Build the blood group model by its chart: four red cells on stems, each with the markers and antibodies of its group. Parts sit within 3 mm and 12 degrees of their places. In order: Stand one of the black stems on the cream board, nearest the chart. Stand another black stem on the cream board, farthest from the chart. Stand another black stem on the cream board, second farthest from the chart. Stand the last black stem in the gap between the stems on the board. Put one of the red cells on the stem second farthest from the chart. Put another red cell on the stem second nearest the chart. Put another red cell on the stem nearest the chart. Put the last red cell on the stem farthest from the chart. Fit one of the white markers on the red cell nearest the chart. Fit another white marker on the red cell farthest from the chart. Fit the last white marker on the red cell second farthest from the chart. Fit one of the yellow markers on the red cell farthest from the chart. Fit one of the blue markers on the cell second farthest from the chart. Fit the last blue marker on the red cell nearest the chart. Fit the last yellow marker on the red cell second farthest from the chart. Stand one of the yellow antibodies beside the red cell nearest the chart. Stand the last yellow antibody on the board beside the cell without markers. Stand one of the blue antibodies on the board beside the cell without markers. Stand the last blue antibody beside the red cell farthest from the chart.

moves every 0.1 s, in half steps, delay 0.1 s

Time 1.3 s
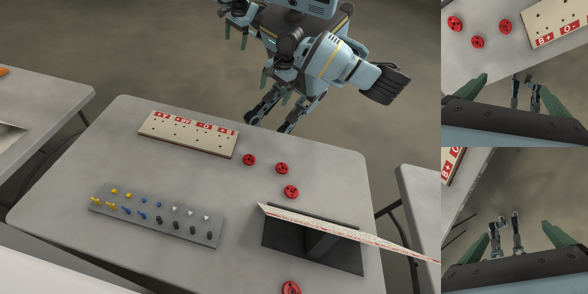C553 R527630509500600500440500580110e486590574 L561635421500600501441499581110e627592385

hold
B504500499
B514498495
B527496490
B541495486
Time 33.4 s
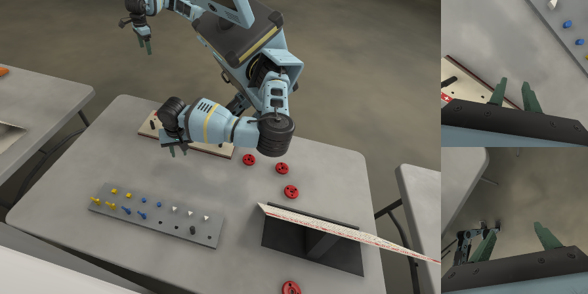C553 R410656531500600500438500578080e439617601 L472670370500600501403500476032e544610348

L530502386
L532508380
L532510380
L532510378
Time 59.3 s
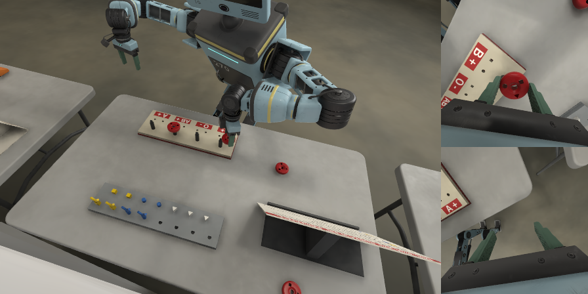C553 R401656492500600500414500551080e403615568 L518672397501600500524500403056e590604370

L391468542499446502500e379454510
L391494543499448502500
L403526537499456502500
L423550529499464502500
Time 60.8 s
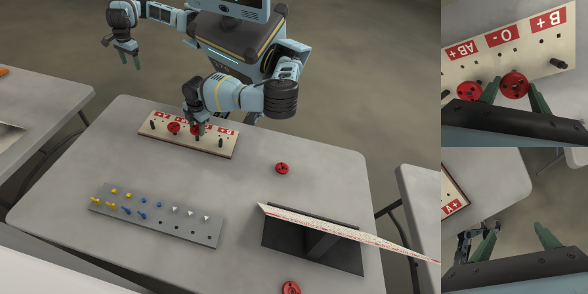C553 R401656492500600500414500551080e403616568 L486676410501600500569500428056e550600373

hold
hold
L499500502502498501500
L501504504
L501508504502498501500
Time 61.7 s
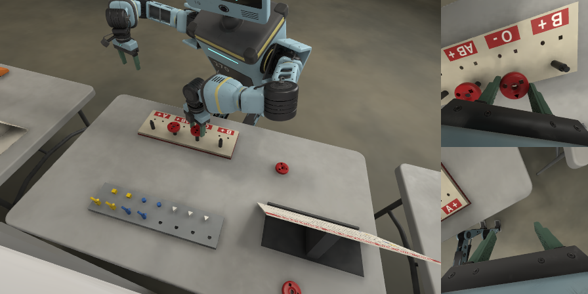C553 R401656492500600500414500551080e403616568 L486679410500600502570501429056e550602373

L499512502e495496503
L500510500e497500501
L500510500
L500508500
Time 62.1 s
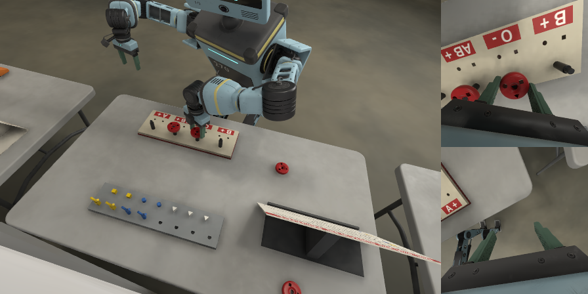C553 R401656492500600500414500551080e403616568 L486681410500600502570501429056e549602373

hold
hold
L500502500500500500513
hold
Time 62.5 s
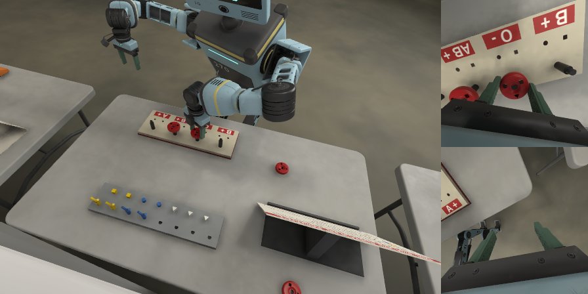C553 R401656492500600500414500551080e403616568 L486682410500600502570501429056e549602373

hold
hold
hold
L500486500
L503470499500500500510
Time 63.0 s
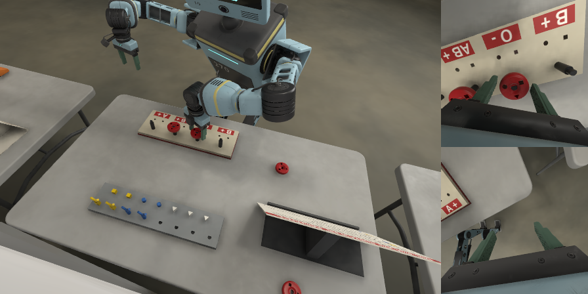C553 R401656492500600500414500551080e403616568 L486682410500600502570501429069e549602373

L517458493500504500500
L539454484500508500500
L568452472500518500500
L595454462501528498500
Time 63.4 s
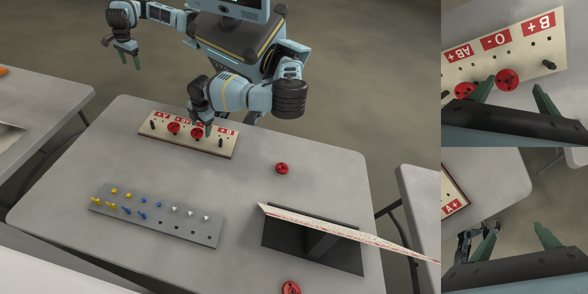C553 R401656492500600500414500551080e403616568 L492673408500600501566501425079e555599372

L609462457501532498500e632494491
L618472455501534498500e641504501
L618492455501534498500e642524510
L621510454501534498500e645542521
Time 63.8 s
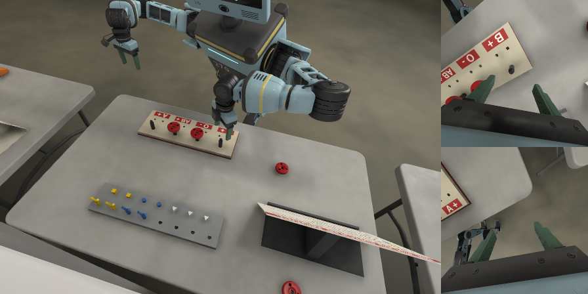C553 R401656492500600500414500551080e403616568 L520665397500600501543501410079e591599371

L620528456499534497500e641556532
L617540459498534499500e634566547
L615546460500536500500e631570563
L616548461501536498500
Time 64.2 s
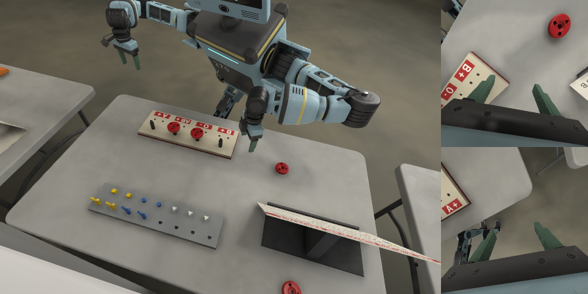C553 R401656492500600500414500551080e403616568 L542672389499600501522501402079e614609377

L615550460499534497500
L615552460499534497500
L607550464501530498500e578556596
L592548470500524500500e553542581
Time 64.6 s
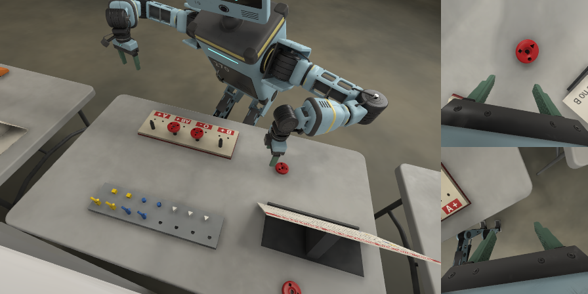C553 R401656492500600500414500551080e404616568 L569684380500600501494501400079e642627401

L563542477498514499500e534526556
L535534489499506497500
L513518494
hold
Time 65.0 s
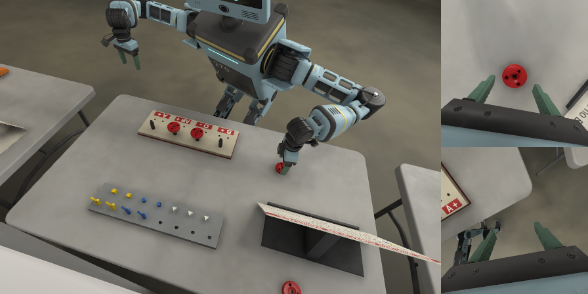C553 R401656492500600500414500551080e403616568 L578691377500600500487500401079e647630409

hold
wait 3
L497500501
hold
L498500499
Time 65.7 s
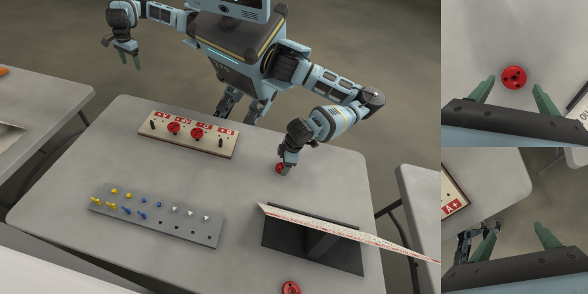C553 R401656492500600500414500551080e403616568 L578691377500600500487500401079e647630409

hold
hold
L506510502500498500500
L509518503501496498500
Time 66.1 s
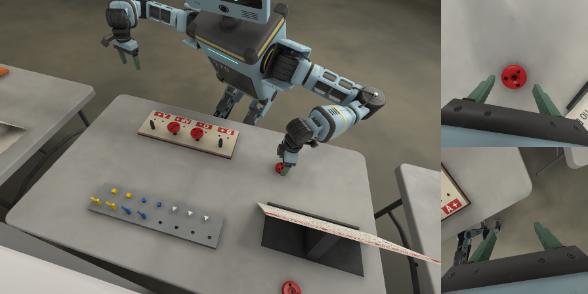C553 R401656492500600500414500551080e403616568 L577691377500600500487500401079e646630409

L509526503501496498500
L504528499
L503520499
L500508500500500500460
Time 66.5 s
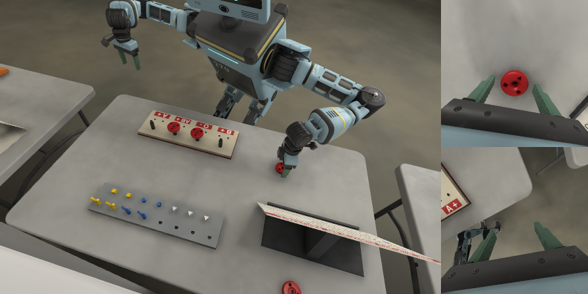C553 R401656492500600500414500551080e403616568 L579696377501600500490500401079e647630409

L500502500500500500460
L500500500500500500460
L500500500500500500460
L500498500500500500490
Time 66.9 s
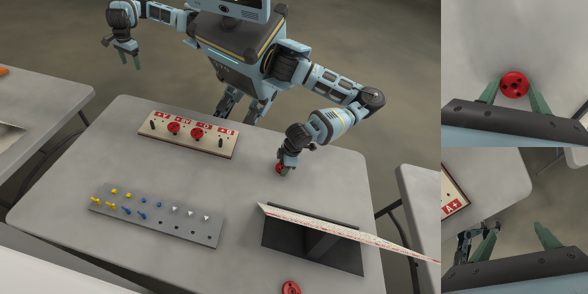C553 R401656492500600500414500551080e403616568 L579697377501600500490500401056e647629409

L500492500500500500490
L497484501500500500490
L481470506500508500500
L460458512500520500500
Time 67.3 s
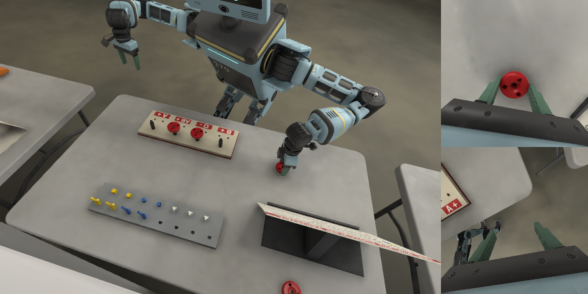C553 R401656492500600500414500551080e403616568 L579694377501600500489500401056e646629408

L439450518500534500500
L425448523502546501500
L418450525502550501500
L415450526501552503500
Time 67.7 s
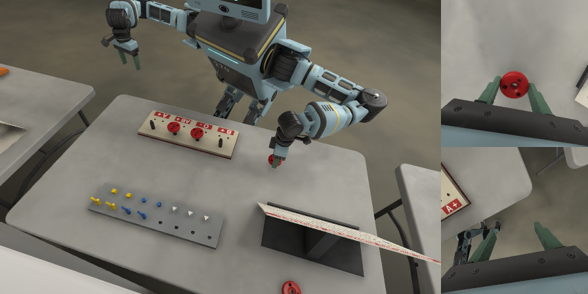C553 R401656492500600500414500551080e403616568 L567685381501600500466500406057e641625399

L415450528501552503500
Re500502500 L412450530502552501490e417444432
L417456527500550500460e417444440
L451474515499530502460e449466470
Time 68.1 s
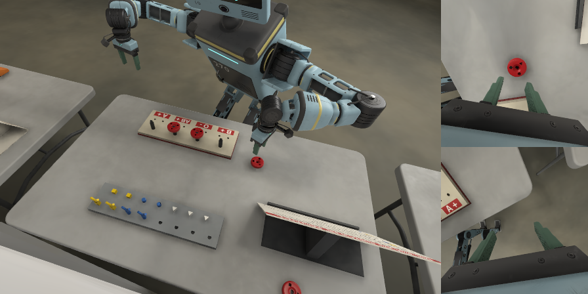C553 R401656492500600500414500551080e403616568 L549674387500600501432501426043e624615383

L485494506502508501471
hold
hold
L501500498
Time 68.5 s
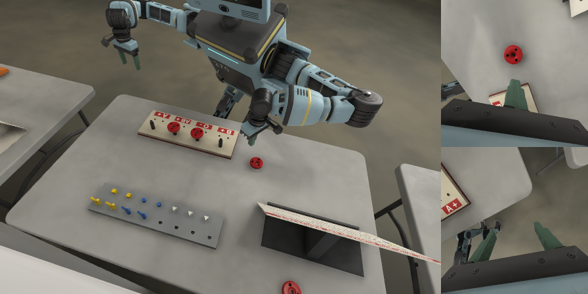C553 R401656492500600500414500551080e403617568 L542671389500600501423501436000e618611379

hold
L500500500500500500540
L505508497500500500540
L513516494500498500540
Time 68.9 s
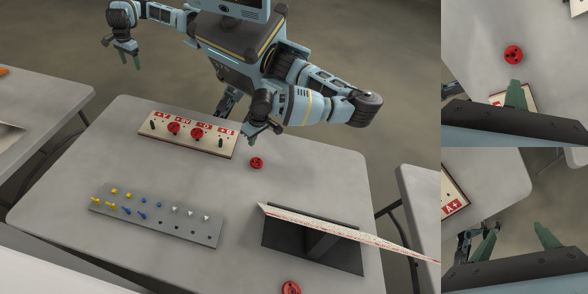C553 R401656492500600500414500551080e403617568 L542671389500600501423501436002e618611379

L524534485500496500540
L535552478500494500540
L539562477498492499535
L537566479498494499500
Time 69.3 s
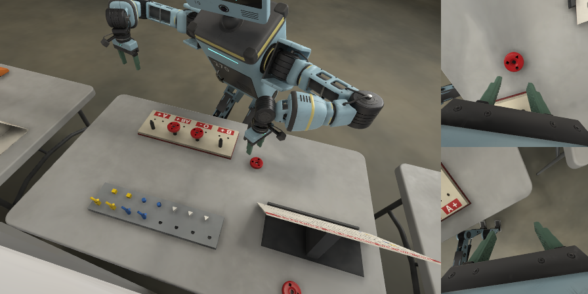C553 R401656492500600500414500551080e403617568 L547678386500600501425501434060e623615382

L522554486497496501500
L511536493
L503518499500498500500
L500506500
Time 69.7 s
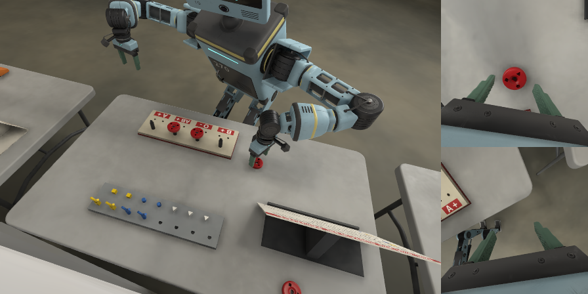C553 R401656492500600500414500551080e403617568 L552689383500600500427500431080e627619385

hold
hold
L500510500
L498520499498498499500
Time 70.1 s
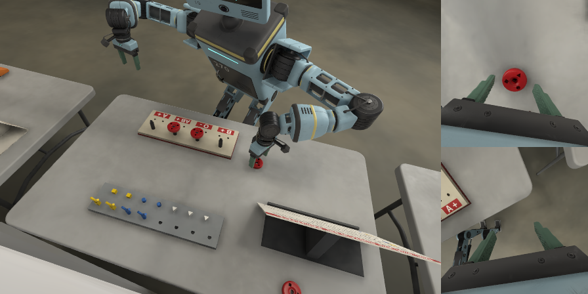C553 R401656492500600500414500551080e403617568 L552690383500600500428500431080e627620385

L498528499
L499528502500498500500
L499520502
L500510500500500500460
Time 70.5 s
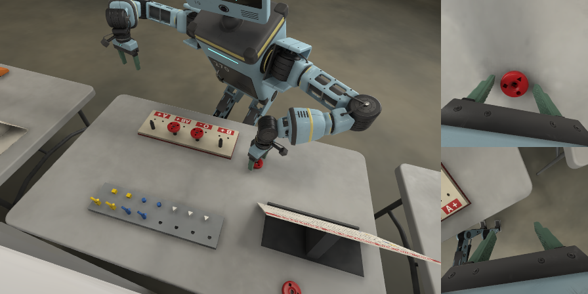C553 R401656492500600500414500551080e403617568 L552696383500600500429500429080e625620384

L500504500500500500460
L500500500500500500460
L500498500500500500460
L500498500500500500490
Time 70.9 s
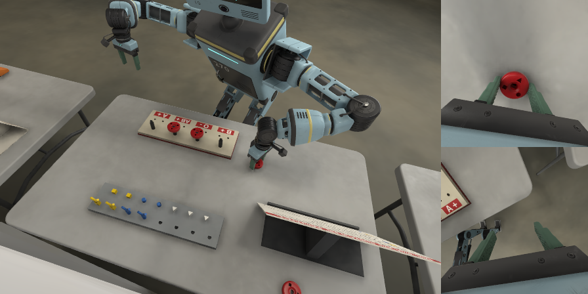C553 R401656492500600500414500551080e403617568 L552697383500600500429500430056e625620384

L500500500500500500490
L500500500500500500490
L500492500
L497480501500502500500
L487456506500510500500
L472432514500522500500
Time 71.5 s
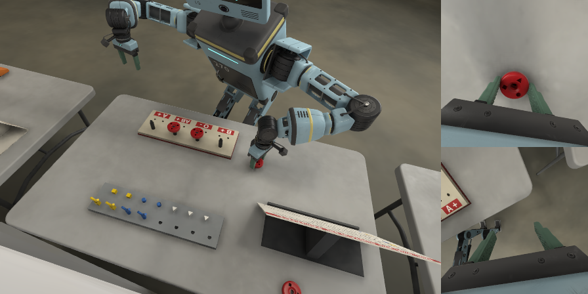C553 R401656492500600500414500551080e403617568 L552695383500600500429500430056e625620384

L450418523502532501500
L432418534503540499500
L419422540503544499500
L412432542502544501500e402442459
